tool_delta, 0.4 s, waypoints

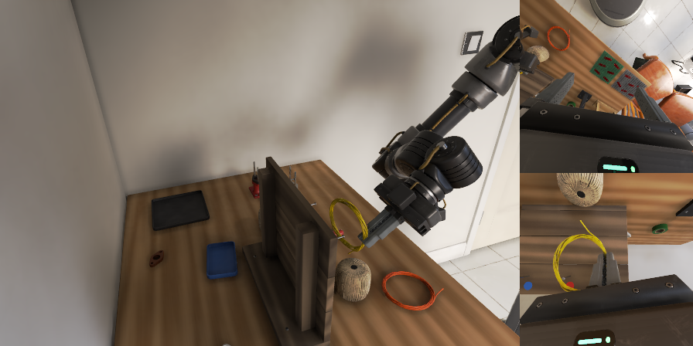R 182 411 497, -75 61 -24, 43 18 -89, 3. L 461 219 349, 0 100 0, 67 0 -74, 110. Base. Camera 597, -2 47 88, 100 5 0

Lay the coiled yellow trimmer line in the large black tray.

R558379484518515454497
